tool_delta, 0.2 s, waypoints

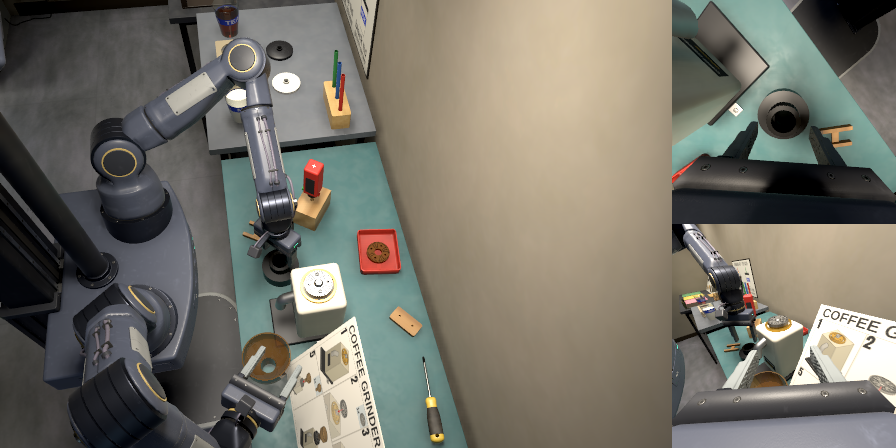R -59 1029 299, 43 26 86, 89 0 -45, 72. L -83 1179 622, 0 100 0, -81 0 59, 72. Base. Camera 1281, 5 85 52, 100 -5 0

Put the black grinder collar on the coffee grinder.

R500500500501499499500 L500499525500500500500 B500500500
